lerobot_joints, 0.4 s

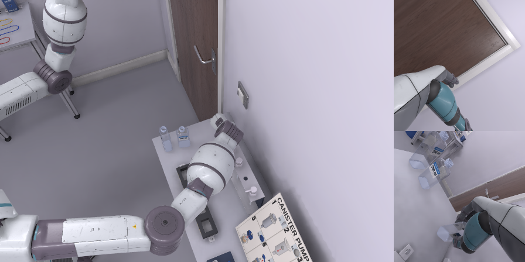R joints 84 39 -88 63 111 -40 -81, 900 -246 96, 44 -8 -89, 17 99 0, 27, tips 21 34 153, 34 82 155, 9 82 154. L joints 76 13 -11 95 46 -66 86, 823 49 768, 30 -96 -1, -96 -30 -2, 119, tips 21 14 152, 30 -130 154, 6 -130 154. Torso joints 556. Camera 312 -803 1458, 31 41 -86, 75 -66 -5
{"right_j1.pos": 84.5, "right_j2.pos": 39.5, "right_j3.pos": -88.2, "right_j4.pos": 62.9, "right_j5.pos": 111.1, "right_j6.pos": -39.7, "right_j7.pos": -81.3, "right_grip.pos": 23, "right_thumb_x.pos": 21.2, "right_thumb_y.pos": 34.4, "right_thumb_z.pos": 152.7, "right_index_x.pos": 33.7, "right_index_y.pos": 81.8, "right_index_z.pos": 154.6, "right_middle_x.pos": 9.0, "right_middle_y.pos": 82.2, "right_middle_z.pos": 153.7, "left_j1.pos": 76.4, "left_j2.pos": 12.5, "left_j3.pos": -10.9, "left_j4.pos": 95.1, "left_j5.pos": 46.0, "left_j6.pos": -65.8, "left_j7.pos": 86.4, "left_grip.pos": 100, "left_thumb_x.pos": 21.4, "left_thumb_y.pos": 13.5, "left_thumb_z.pos": 151.9, "left_index_x.pos": 29.9, "left_index_y.pos": -129.6, "left_index_z.pos": 153.6, "left_middle_x.pos": 5.8, "left_middle_y.pos": -130.1, "left_middle_z.pos": 154.5, "t1.pos": 555.6}

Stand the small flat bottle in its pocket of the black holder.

{"right_j1.pos": 93.5, "right_j2.pos": 43.2, "right_j3.pos": -91.4, "right_j4.pos": 70.2, "right_j5.pos": 108.1, "right_j6.pos": -42.1, "right_j7.pos": -68.7, "right_grip.pos": 10, "right_thumb_x.pos": 25.2, "right_thumb_y.pos": 66.7, "right_thumb_z.pos": 141.1, "right_index_x.pos": 31.7, "right_index_y.pos": 63.8, "right_index_z.pos": 148.6, "right_middle_x.pos": 8.0, "right_middle_y.pos": 66.2, "right_middle_z.pos": 147.7, "left_j1.pos": 76.3, "left_j2.pos": 12.5, "left_j3.pos": -10.9, "left_j4.pos": 95.0, "left_j5.pos": 46.0, "left_j6.pos": -65.8, "left_j7.pos": 86.3, "left_grip.pos": 100, "left_thumb_x.pos": 21.3, "left_thumb_y.pos": 13.5, "left_thumb_z.pos": 151.9, "left_index_x.pos": 30.0, "left_index_y.pos": -129.5, "left_index_z.pos": 153.6, "left_middle_x.pos": 5.8, "left_middle_y.pos": -130.1, "left_middle_z.pos": 154.5, "t1.pos": 556.0}
